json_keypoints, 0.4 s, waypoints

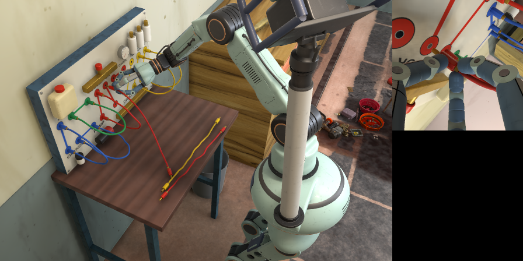R 643 27 1060, 55 78 -29, -83 52 -18, 11, tips 0 -21 147, 9 3 145, -9 3 145. Base. Camera -132 911 1948, 32 -64 -70, -89 -45 1
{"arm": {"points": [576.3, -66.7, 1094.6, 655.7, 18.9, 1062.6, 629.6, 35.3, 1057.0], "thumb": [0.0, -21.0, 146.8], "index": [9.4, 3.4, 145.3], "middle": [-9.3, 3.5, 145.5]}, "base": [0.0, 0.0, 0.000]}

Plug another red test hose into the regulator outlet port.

{"arm": {"points": [587.0, -66.3, 1094.0, 661.4, 22.0, 1060.1, 644.7, 32.5, 1056.6], "thumb": [0.0, -21.1, 146.9], "index": [5.0, 2.4, 143.4], "middle": [-4.9, 2.7, 143.5]}, "base": [0.1, 0.0, 0.000]}
